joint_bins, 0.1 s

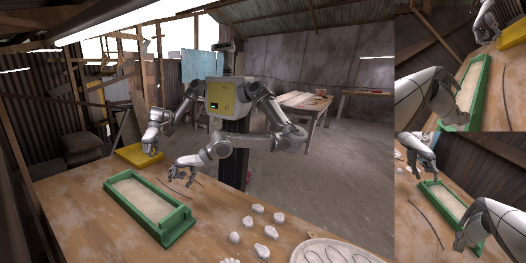R joints 36 18 -31 110 25 -86 32, 654 -49 957, 1 15 -99, 93 37 7, 5, tips 17 35 122, 18 65 123, 7 47 80, -11 43 72. L joints 40 53 -42 102 68 -41 -7, 714 204 947, 24 -19 -95, -60 74 -30, 38, tips 12 -13 134, 16 -88 136, 7 -47 80, -11 -44 71. Torso joints 762. Base. Camera 1134 666 1382, -71 -62 -33, -65 76 0

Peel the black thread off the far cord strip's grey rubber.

126 127 129 128 125 128 133 12 128 128 128 128 128 128 128 128 128 128 128 128 122 124 132 133 115 126 149 93 128 128 128 128 128 128 128 128 128 128 128 128 128 128 128 128
